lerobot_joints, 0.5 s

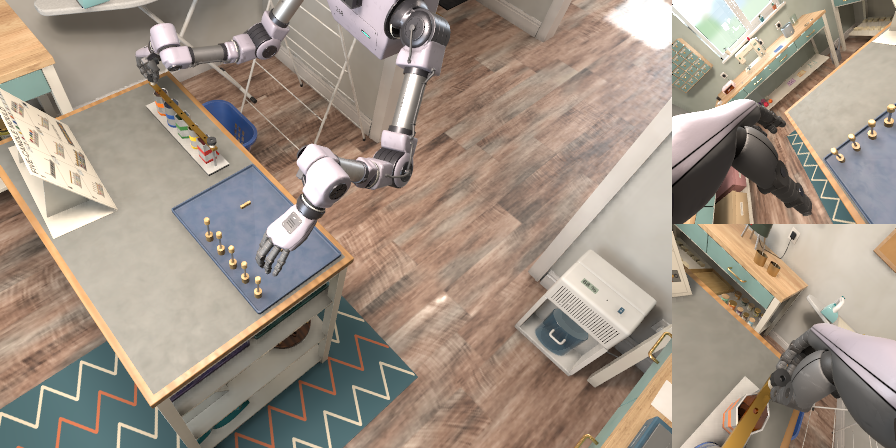R joints 23 13 79 -22 -89 69, 539 -470 136, 1 0 -100, 26 -97 0, 23, tips 14 28 124, 22 65 125, 5 66 125, -12 43 56, -28 40 51. L joints 32 28 98 27 -92 4, 592 425 292, 0 0 -100, -100 0 0, 96, tips 15 12 123, 26 -105 124, 5 -106 125, -16 -106 122, -40 -102 103. Torso joints 784. Base. Camera 930 944 1292, -40 -42 -82, -80 59 9
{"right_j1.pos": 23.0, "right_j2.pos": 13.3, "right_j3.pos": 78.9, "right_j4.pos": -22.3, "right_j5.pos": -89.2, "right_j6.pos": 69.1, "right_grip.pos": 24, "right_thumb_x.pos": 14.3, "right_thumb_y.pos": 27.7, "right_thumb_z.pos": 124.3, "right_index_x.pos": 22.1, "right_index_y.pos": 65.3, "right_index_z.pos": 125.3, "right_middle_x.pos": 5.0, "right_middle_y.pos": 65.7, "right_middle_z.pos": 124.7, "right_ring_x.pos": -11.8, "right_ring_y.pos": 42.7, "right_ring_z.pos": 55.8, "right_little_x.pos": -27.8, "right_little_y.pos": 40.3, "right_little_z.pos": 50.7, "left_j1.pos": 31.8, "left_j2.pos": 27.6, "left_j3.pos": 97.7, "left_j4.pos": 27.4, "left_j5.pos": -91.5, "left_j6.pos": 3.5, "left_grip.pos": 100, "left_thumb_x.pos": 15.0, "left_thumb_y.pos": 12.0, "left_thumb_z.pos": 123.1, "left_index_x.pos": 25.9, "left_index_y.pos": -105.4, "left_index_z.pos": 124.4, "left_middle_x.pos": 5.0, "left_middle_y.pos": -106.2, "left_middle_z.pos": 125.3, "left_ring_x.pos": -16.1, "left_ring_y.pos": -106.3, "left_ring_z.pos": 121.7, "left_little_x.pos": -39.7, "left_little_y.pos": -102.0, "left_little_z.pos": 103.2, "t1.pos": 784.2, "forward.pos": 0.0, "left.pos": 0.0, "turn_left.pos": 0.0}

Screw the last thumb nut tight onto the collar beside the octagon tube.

{"right_j1.pos": 46.2, "right_j2.pos": 10.5, "right_j3.pos": 40.7, "right_j4.pos": -23.3, "right_j5.pos": -108.7, "right_j6.pos": 122.0, "right_grip.pos": 8, "right_thumb_x.pos": 17.8, "right_thumb_y.pos": 39.7, "right_thumb_z.pos": 121.3, "right_index_x.pos": 21.1, "right_index_y.pos": 59.0, "right_index_z.pos": 124.2, "right_middle_x.pos": 5.0, "right_middle_y.pos": 60.7, "right_middle_z.pos": 123.7, "right_ring_x.pos": -11.6, "right_ring_y.pos": 42.7, "right_ring_z.pos": 55.7, "right_little_x.pos": -27.4, "right_little_y.pos": 39.6, "right_little_z.pos": 51.2, "left_j1.pos": 31.8, "left_j2.pos": 27.6, "left_j3.pos": 97.6, "left_j4.pos": 27.5, "left_j5.pos": -91.6, "left_j6.pos": 3.5, "left_grip.pos": 100, "left_thumb_x.pos": 15.0, "left_thumb_y.pos": 12.0, "left_thumb_z.pos": 123.1, "left_index_x.pos": 25.9, "left_index_y.pos": -105.4, "left_index_z.pos": 124.4, "left_middle_x.pos": 5.0, "left_middle_y.pos": -106.2, "left_middle_z.pos": 125.3, "left_ring_x.pos": -16.1, "left_ring_y.pos": -106.3, "left_ring_z.pos": 121.7, "left_little_x.pos": -39.7, "left_little_y.pos": -102.0, "left_little_z.pos": 103.2, "t1.pos": 784.2, "forward.pos": 0.0, "left.pos": 0.2, "turn_left.pos": 0.0}
